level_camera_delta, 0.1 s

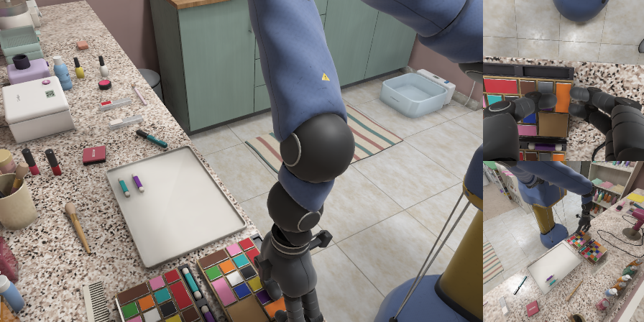R 70 648 376, -1 100 1, 48 1 -88, 18, tips 0 -22 159, 15 19 160, -15 19 160. Base. Camera 667, 0 64 77, 100 0 0

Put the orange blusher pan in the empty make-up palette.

R501500500500500500485t500503498i500497499m500497499 B500500500
